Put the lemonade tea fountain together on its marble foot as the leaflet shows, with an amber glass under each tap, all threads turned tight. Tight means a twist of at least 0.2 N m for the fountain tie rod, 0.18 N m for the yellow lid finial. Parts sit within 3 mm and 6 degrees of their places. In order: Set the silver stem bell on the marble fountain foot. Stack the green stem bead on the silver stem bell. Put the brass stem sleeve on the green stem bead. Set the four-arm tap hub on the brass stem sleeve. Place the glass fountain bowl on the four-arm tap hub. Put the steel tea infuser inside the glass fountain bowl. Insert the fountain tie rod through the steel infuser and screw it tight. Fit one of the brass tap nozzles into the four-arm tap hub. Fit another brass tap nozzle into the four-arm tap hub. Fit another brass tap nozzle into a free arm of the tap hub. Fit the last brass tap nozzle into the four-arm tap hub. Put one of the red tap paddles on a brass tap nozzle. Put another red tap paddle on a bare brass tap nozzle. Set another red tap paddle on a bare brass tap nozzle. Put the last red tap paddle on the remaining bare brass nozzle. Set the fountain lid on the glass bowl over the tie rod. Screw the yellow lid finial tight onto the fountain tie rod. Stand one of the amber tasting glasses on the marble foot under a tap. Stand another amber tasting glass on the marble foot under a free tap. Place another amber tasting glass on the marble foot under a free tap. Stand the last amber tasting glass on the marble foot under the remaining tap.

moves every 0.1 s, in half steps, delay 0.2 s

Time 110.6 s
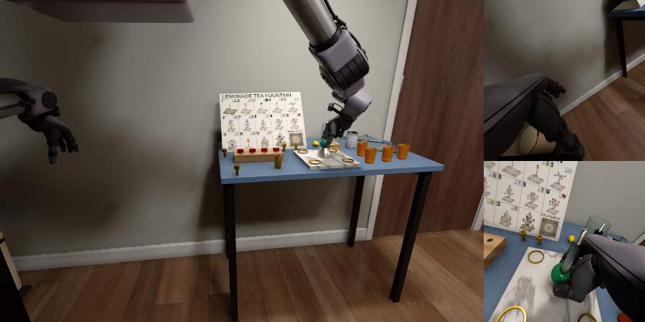C519 R589569505468595506515499599036t515520624i523572625m505571625r488543556l472540551e563497413 L357558441500600500511500401096t515512623i526395624m505394625r484394622l460398603e365513335

Ri500501500
Rt500499500i500501500m500501500
Rt500497500i500503500m500503500
Rt500493500i501507500m500508500r500499503l500499502
R502498499t501491500i501510500m500511500r500497506l501498505
R512488498r500497506l501497506
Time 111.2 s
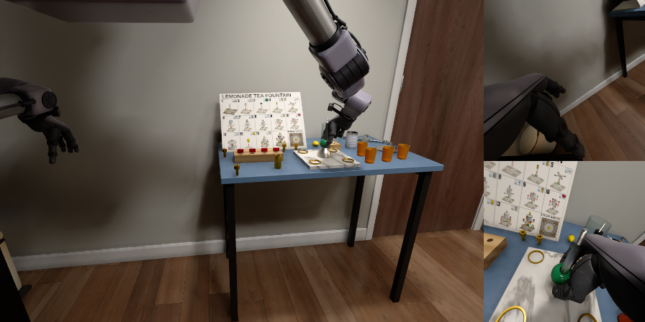C519 R589569505468595506515499599041t514517624i523574625m505573625r488543556l472540551e563497413 L357558441500600500511500401096t515512623i526395624m505394625r484394622l460398603e365513335

R522474498t500497500r500498507l500499505
R532462495t500499500l500500504
R534458491
R535456479r500500502
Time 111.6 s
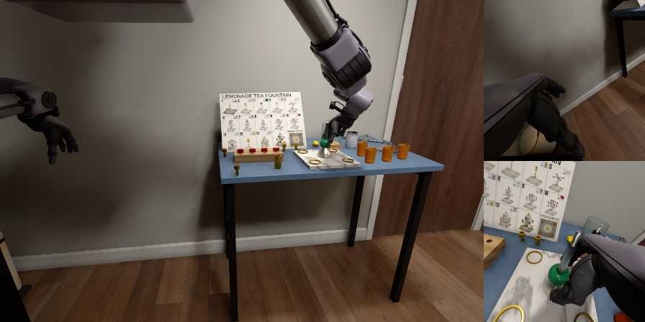C519 R591566505468595506515499599059t515509624i524584625m505584625r489540562l473537557e565495412 L357558441500600500511500401096t515512623i526395624m505394625r484394622l460398603e365513335

R530462467l500500501
R515478446
R496496429499500498500
R468510423
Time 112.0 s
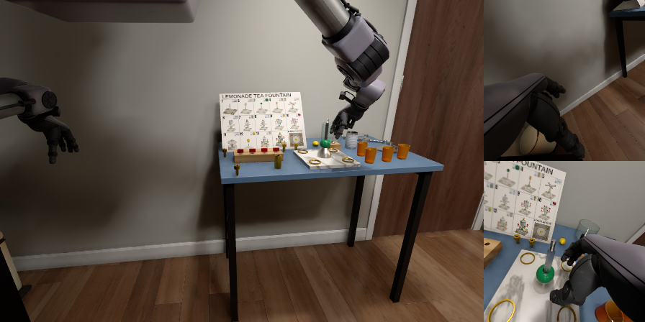C519 R598557500468595506515499599060t515509624i524584625m505584625r489540566l473538559e575488402 L357558441500600500511500401096t515512623i526395624m505394625r484394622l460398603e365513335

R446518431
R425524443500500500500
R408526451499500498500
R398526457
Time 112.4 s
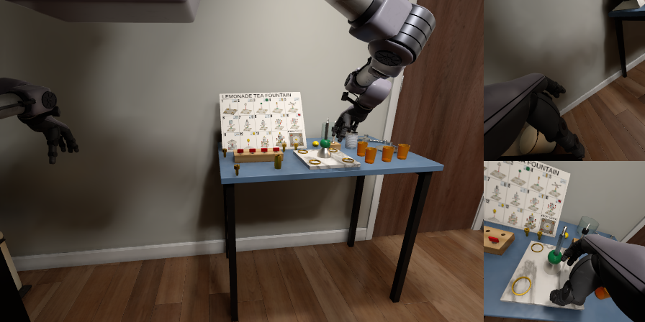C519 R591559485470595505515499599060t515509624i524584625m505584625r489540566l473538559e582481385 L357558441500600500511500401096t515512623i526395624m505394625r484394622l460398603e365513335

R394526462500500500500
R396526474500500500500
R392526485499500498500
R394522507500500497500
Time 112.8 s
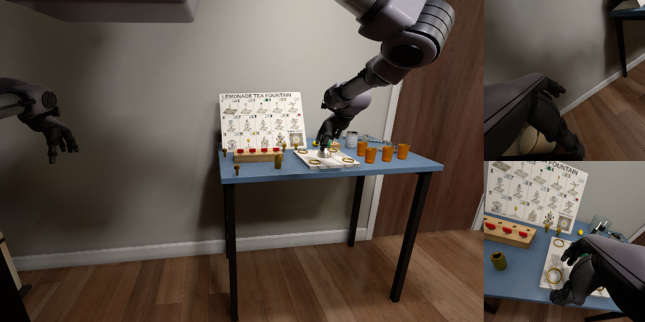C519 R573564477471596505515500599060t515509624i524584625m505584625r489540566l473538559e580485376 L357558441500600500511500401096t515512623i526395624m505394625r484394622l460398603e365513335

R401520524
R420514535
R446510532499498498500
R472504520
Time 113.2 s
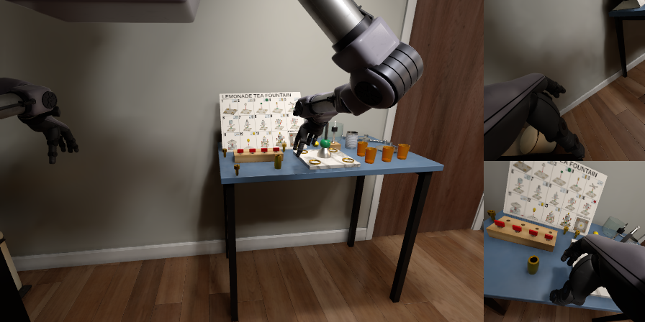C519 R551569477472596505515499599060t515509624i524584625m505584625r489540566l473538559e564504371 L357558441500600500512500401096t515512623i526395624m505394625r484394622l460398603e365513336

hold
hold
hold
hold
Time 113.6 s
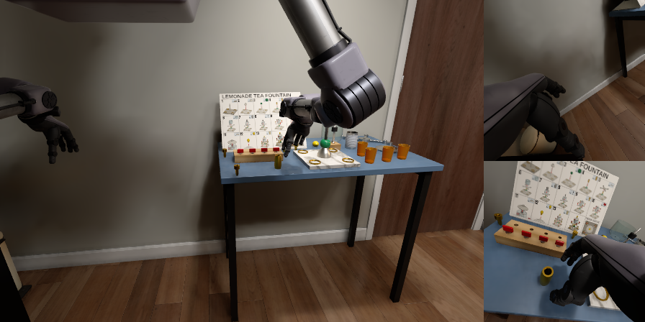C519 R543570482473596504514500599060t515509624i524584625m505584625r489540566l473538559e554511375 L357558441500600500511500401096t515512623i526395624m505394625r484394622l460398603e365513335

hold
hold
R480502504t500503500i500496500m500497500
R462506508t500505500i500495500m500495500
R459518507i500495500
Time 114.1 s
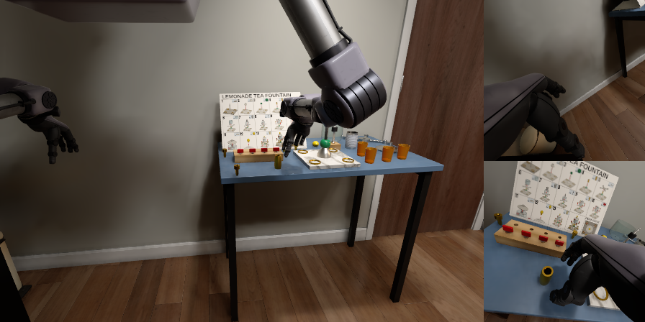C519 R543570482473596504514500599060t515509624i524584625m505584625r489540566l473538559e555511375 L357558441500600500511500401096t515512623i526395624m505394625r484394622l460398603e365513335

R475530505t500505500i500496500m500496500
R491536502t500501500i500499500m500499500
R496536501t500508499i500496499m500496499r500500499l500500499
R499524498t500501500i500499500m500499500r500501500l500499500
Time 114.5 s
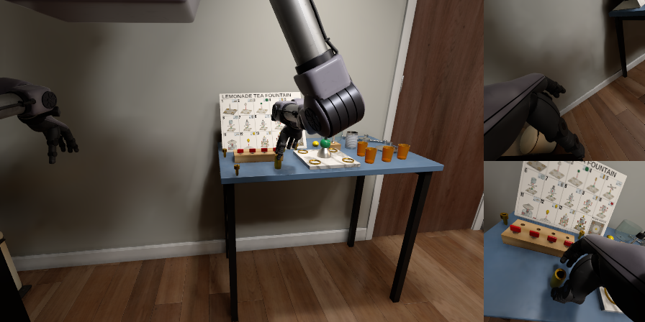C519 R536575483473596504514500599049t515515624i523578625m505578625r489540566l473538559e545517376 L357558441500600500511500401096t515512623i526395624m505394625r484394622l460398603e365513335

R500510500t500505500i500497500m500497500r500500499l500500499
Rt500498501i500501501m500501501r500500501l500500501
Rt500499500
Rt500501500i500499500m500499500
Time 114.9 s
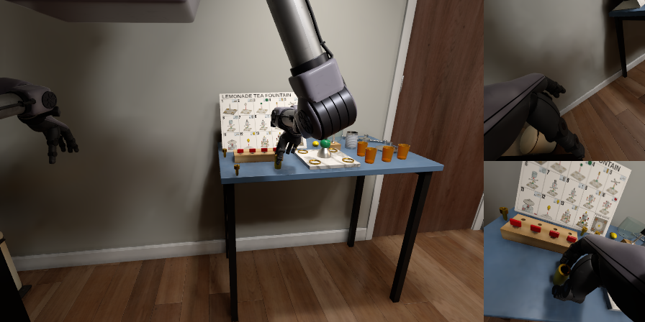C519 R536579483473596504514500599043t515518624i523576625m505576625r489540566l473537559e543517377 L357558441500600500511500401096t515512623i526395624m505394625r484394622l460398603e365513335

Rt500505500i499494500m500495500
hold
Rt500505500i500495500m500495500
Rt500505500i499494500m500495500
Rt500505500i499494500m500495500
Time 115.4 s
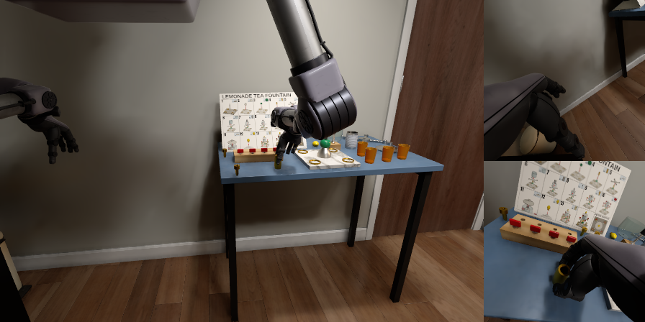C519 R536579483473596504514500599036t515522625i523571626m505573625r489540567l473538560e543517377 L357558441500600500511500401096t515512623i526395624m505394625r484394622l460398603e365513335

Rt500505500i499494500m500495500
Rt500505500i499494500m500495500
Rt500505500i500499500m500495500
Rt500500499m500495500
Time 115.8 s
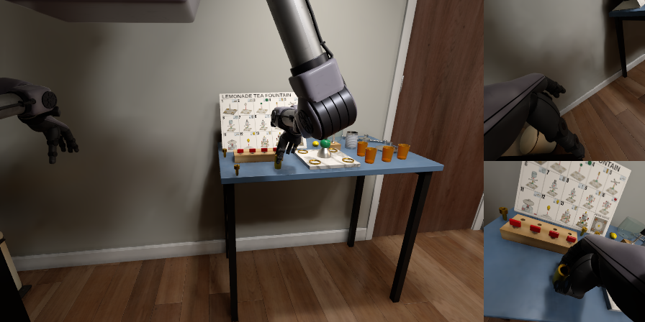C519 R536579483473596504514500599025t515527625i522566626m505567625r489540567l473538560e543517377 L357558441500600500511500401096t515512623i526395624m505394625r484394622l460398603e365513335

Rt500500499i500500499m500495500
Rt500507498i499493498m500498499r500500499l500500499
Rt501517496i499490497m500495497r500500497l500500498
Rt502520495i499490498m500495497l500500497
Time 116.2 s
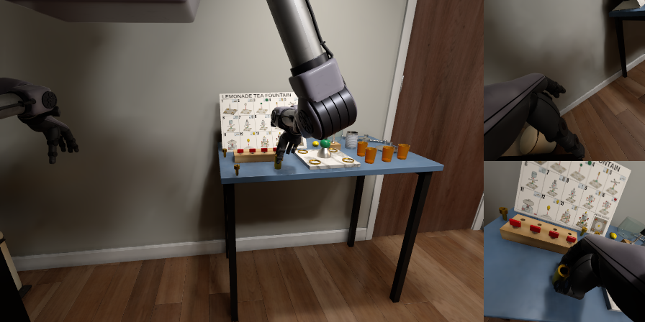C519 R536579483473596504514500599023t515526624i522565626m505562626r489540567l473538560e543517377 L357558441500600500511500401096t515512623i526395624m505394625r484394622l460398603e365513335

R500496500r500500497
R501478502i499490497r500500497l500500498
R507458502i499489497m500493497r500500497l500500498
R524442511t503518495i499488497r500500497l500500498
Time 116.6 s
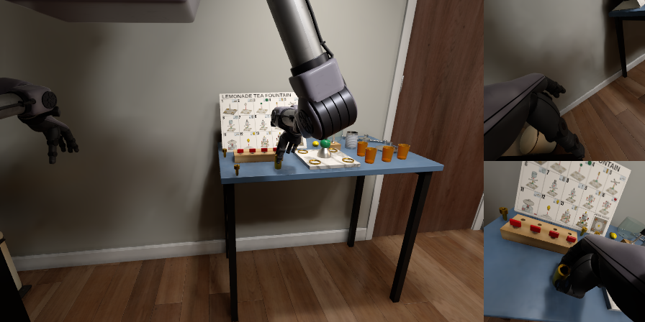C519 R536578483473596504514500599020t514529624i522565626m505563625r489540563l473538557e543517377 L357558441500600500511500401096t515512623i526395624m505394625r484394622l460398603e365513335

R544434519t503520494i499488496m500492497r500500497l500500498
R561426527t503522493i499486496m500491496l500500498
R571422530r500501497l500501498
R575420532t503523492l500501498
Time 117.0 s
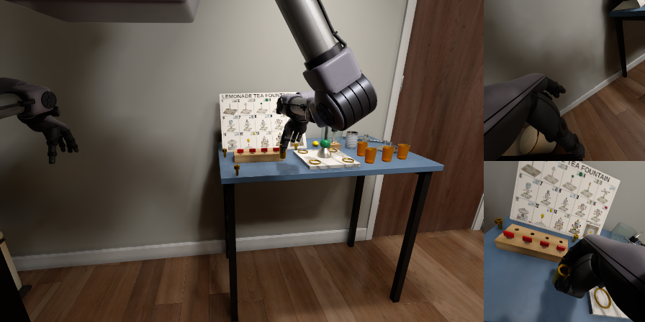C519 R542566486473596504514500599020t514529624i522564626m505563625r489540559l473538555e552513377 L357558441500600500511500401096t515512623i526395624m505394625r484394622l460398603e365513335

R576420533l500501498
R575422532500502500500i499486495r500501499l500501498
R576420533
R575422532
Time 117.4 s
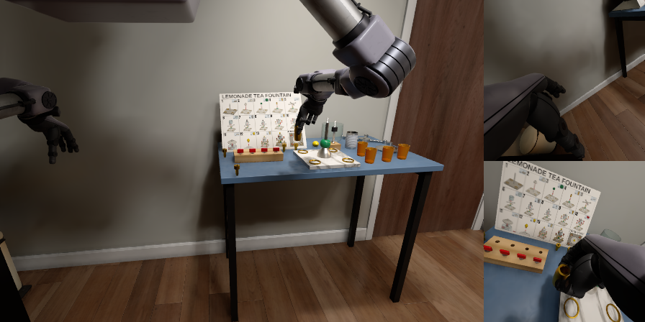C519 R558550492473596504514500599020t514529624i522564626m505563625r488541557l473539552e571497383 L357558441500600500511500401096t515512623i526395624m505394625r484394622l460398603e365513335

R575420532
R574426530
R574434530
R571458530t504522493r500501499l500501500
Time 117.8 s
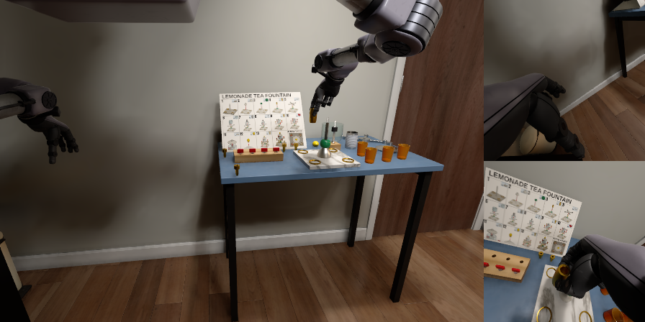C519 R576532499473596504515500599019t514529624i522564626m505563625r488542556l472539551e585474392 L357558441500600500511500401096t515512623i526395624m505394625r484394622l460398603e365513335

R561484527
R538508518
R519520508
R507518502
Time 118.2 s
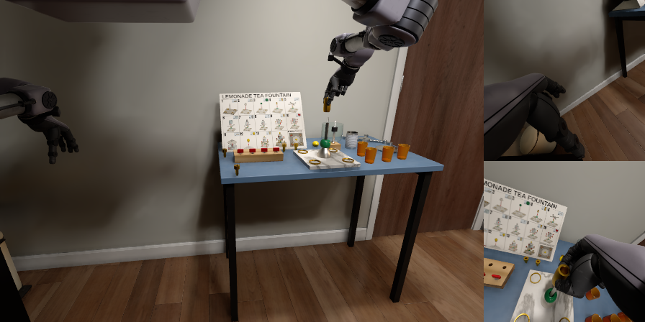C519 R587526504472596504515500599020t514529624i522564626m505563625r488543556l472540551e585473397 L357558441500600500511500401096t515512623i526395624m505394625r484394622l460398603e365513335

hold
R501500502
hold
hold
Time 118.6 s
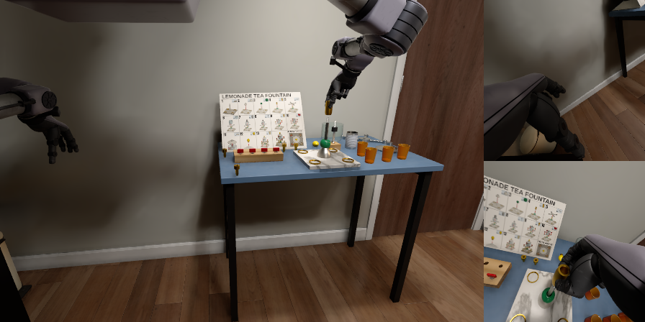C519 R589529505473596504515500599020t514529624i522564626m505563625r488543556l472540551e582477399 L357558441500600500511500401096t515512623i526395624m505394625r484394622l460398603e365513335

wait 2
R500502500
R500506500501500502500
R500510500
R502512499501500502500
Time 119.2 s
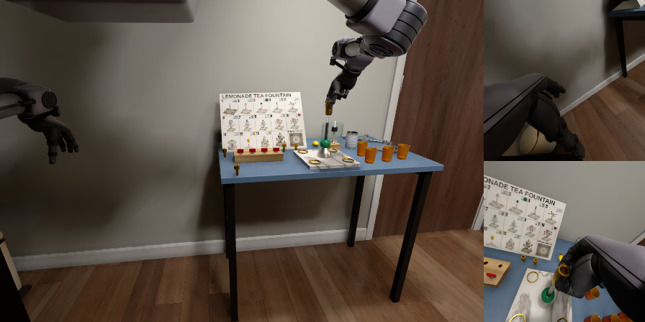C519 R589530505472596504515500599020t514529624i522564626m505563625r488543556l472540551e582478399 L357558441500600500511500401096t515512623i526395624m505394625r484394622l460398603e365513335

R502512499501500502500
R500510500
R500510500
R501510502
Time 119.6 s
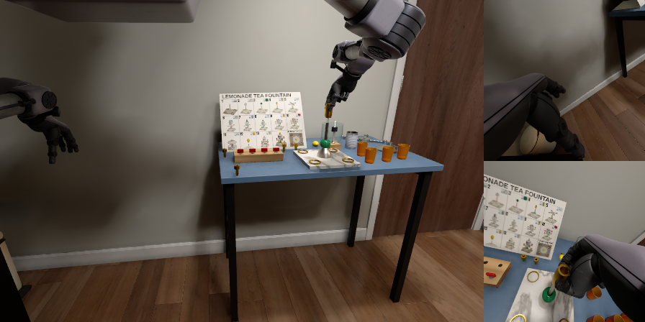C519 R589532505472596505515499599020t514529624i522564626m505563625r488543556l472540551e581479399 L357558441500600500511500401096t515512623i526395624m505394625r484394622l460398603e365513335

R501510502
R498510501
R500510500
R500510500
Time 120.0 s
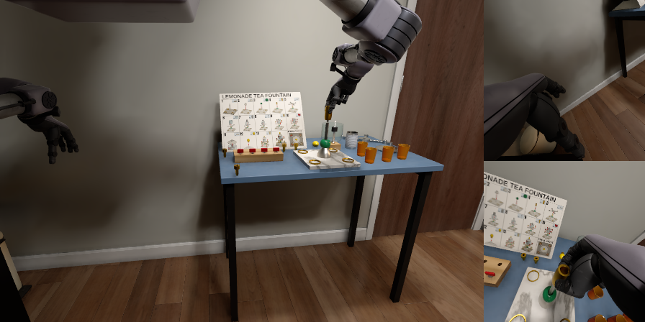C519 R589535505471596505515499599020t514529624i522564626m505563625r488543556l472540551e580481399 L357558441500600500511500401096t515512623i526395624m505394625r484394622l460398603e365513335

R501510502t505522493i499485495
R501510502
R500510500
R500510500
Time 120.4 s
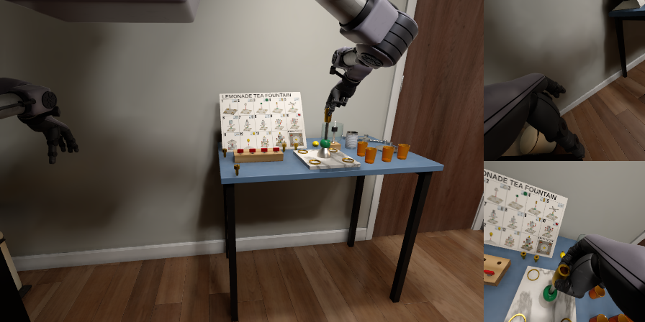C519 R589537505472596505515499599020t515529624i522564626m505562625r488543556l472540551e579483400 L357558441500600500511500401096t515512623i526395624m505394625r484394622l460398603e365513335

hold
hold
R499502498
hold
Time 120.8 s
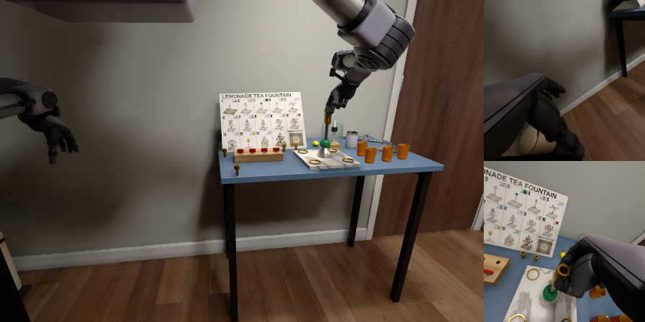C519 R589539505472596505515499599020t516529624i522564626m505562625r488543556l472540551e578484400 L357558441500600500511500401096t515512623i526395624m505394625r484394622l460398603e365513335

R499506498
R500524497t502522493m500492497
R499544498
R499562498
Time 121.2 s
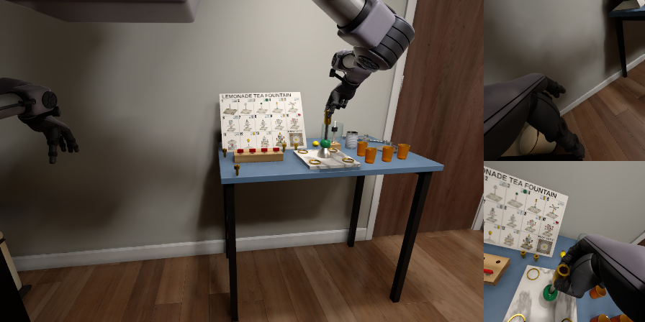C519 R589540505472596505515499599020t516529624i522564626m505562625r488543556l472540551e578484400 L357558441500600500511500401096t515512623i526395624m505394625r484394622l460398603e365513335

R499570498
R499558498
R499538498
R499518498
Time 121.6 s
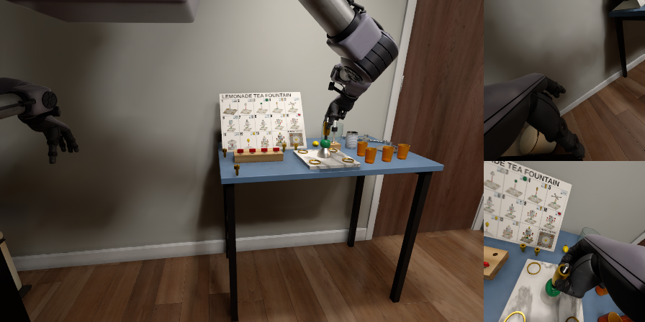C519 R589553505471596505515499599020t514529624i522564626m505563625r488543556l472540551e571492404 L357558441500600500511500401096t515512623i526395624m505394625r484394622l460398603e365513335

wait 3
R499502498t502511498i499492498m500496499
Rt501500500i500499500m500499500
Rt500499500i500501500m500501500
hold
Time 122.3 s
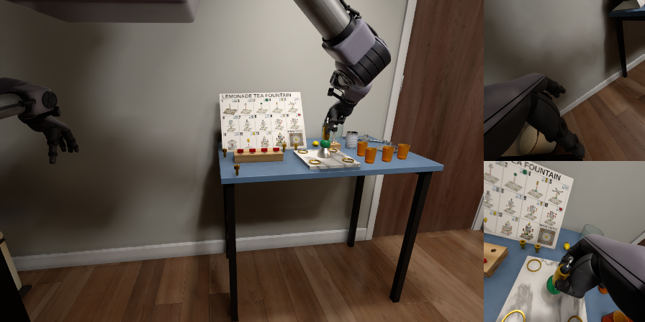C519 R589555505472596505515499599022t514528625i522565626m505563625r488543556l472540551e570493404 L357558441500600500511500401096t515512623i526395624m505394625r484394622l460398603e365513335

Rt500499500i500501500m500501500
R500500500m500501500
Rt500495500i500505500m500505500r500500501
R503500500t500493500i501509499m500510500r500498505l500499504
R519494498t501490500i501510499m500512500r500497506
R535484495t501490500i501510499m500511500r500497507l500499504
R546468493500498497500t501489500i501509500m500510500r500499506l500499504
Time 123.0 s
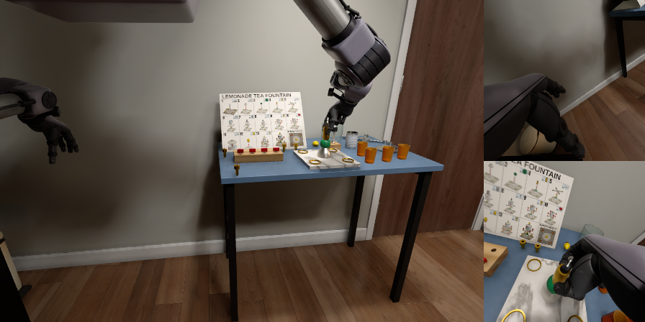C519 R589555505471596505515499599035t514522625i523572626m505571625r488542558l472540553e570493405 L357558441500600500511500401096t515512623i526395624m505394625r484394622l460398603e365513335

R546458493500496497500t500489500i501510500m500510500l500499504
R527446498501492494500t500488500i501511500m500511500l500499503
R503436500499488493500m500509500r500500501l500499502
R473426504498486488500
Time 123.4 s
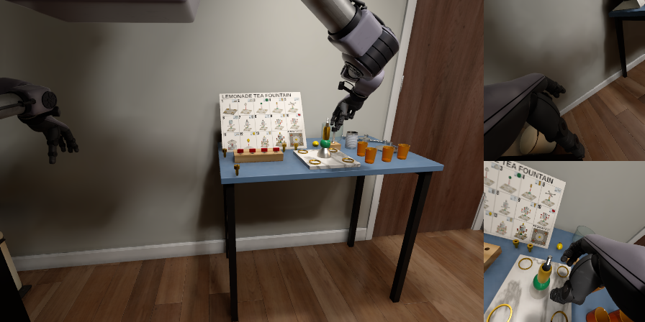C519 R598548504473596505513499599060t515509625i524584625m505584626r489540565l473538558e574488405 L357558441500600500511500401096t515512623i526395624m505394625r484394622l460398603e365513335

R451422506498484488500i500502500
R451436506498486491500
R465458505498490494500
R481478502
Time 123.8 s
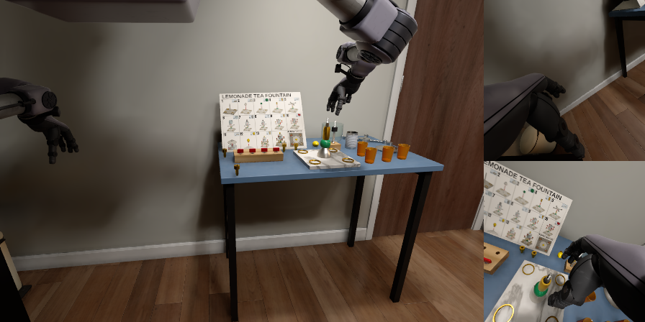C519 R592533505480598502502499600074t515502625i525591625m505591625r489540566l473537559e580481402 L357558441500600500511500401096t515512623i526395624m505394625r484394622l460398603e365513335

R493492501502498499500
hold
R500500500
hold
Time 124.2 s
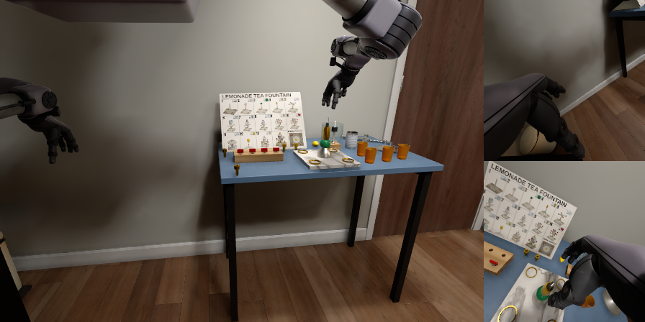C519 R589529505483599501499499600074t515502625i525591625m505591625r489540566l473537559e581479401 L357558441500600500511500401096t515512623i526395624m505394625r484394622l460398603e365513335

hold
B501498500
B502493500
B505485500
B508477501
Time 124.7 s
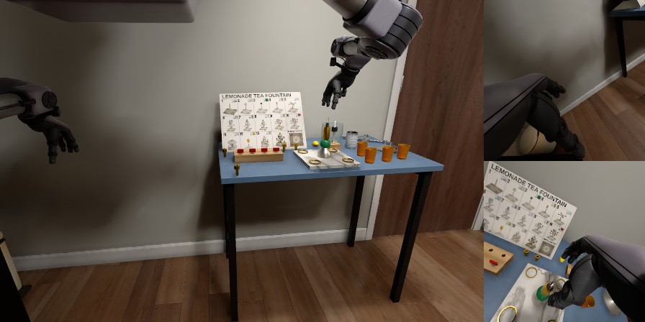C519 R589529505483598501499499600074t515502625i525591625m505591625r489540566l473537559e581479401 L357558441500600500511500401096t515512623i526395624m505394625r484394622l460398603e365513336

B512469501
B514462501
B516455500
B518448501
